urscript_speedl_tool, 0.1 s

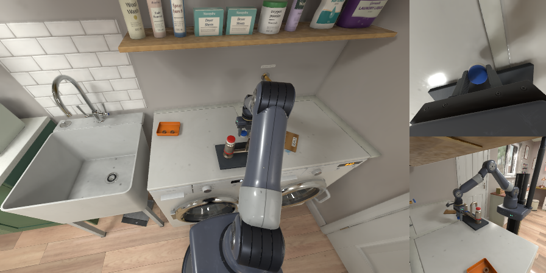R 231 668 618, 0 100 0, 99 0 13, 40. Camera 722, 0 75 67, 100 0 0

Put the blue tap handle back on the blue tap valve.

speedl(in_tool([-0.116, 0.084, -0.194, 0.00, 0.00, 0.00]), a=5)
rq_move(187)
